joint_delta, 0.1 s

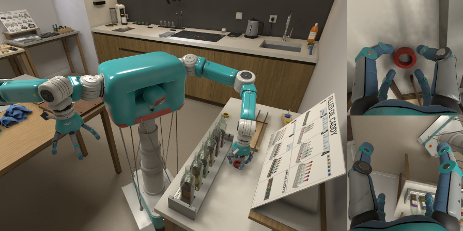R joints 76 100 -52 122 114 -99 -46, 332 -392 1140, 0 0 -100, 0 100 0, 126, tips 0 -73 123, 72 0 123, 0 72 123, -72 0 123. L joints 73 49 -82 81 -93 74 -74, 521 256 867, 0 0 -100, -51 -86 0, 58, tips 0 35 123, 36 0 123, 0 -37 123, -36 0 123. Torso joints 472. Base. Camera 974 -358 1627, -72 40 -57, 50 87 -2

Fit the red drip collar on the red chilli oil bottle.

Ri500500500r500500500 L491493496492492489499491t500495500i495500500m500505500r505500500 B500500500
